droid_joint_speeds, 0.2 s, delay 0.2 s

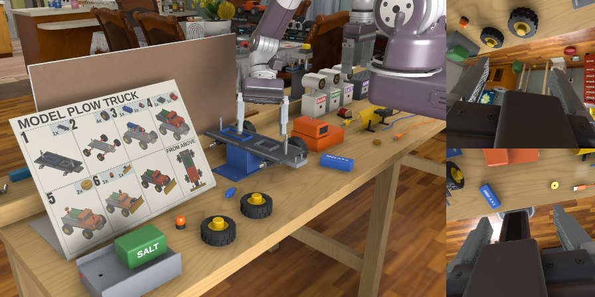R joints -13 17 12 133 0 18 13, 326 -127 1068, 0 0 -100, 0 -100 0, 94. L joints -4 14 81 53 151 -63 164, 340 264 978, -39 46 -80, -67 -74 -9, 92. Torso joints 841. Base. Camera -255 950 1329, 67 -63 -40, -69 -72 -2

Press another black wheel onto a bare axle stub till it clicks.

[0.00, -0.07, 0.16, -0.10, 0.00, 0.01, 0.00, 0.00, 0.41, -0.36, -0.02, 0.85, -0.24, 1.18, 0.17, 0.02, 0.005, 0.000, 0.000, 0.00]
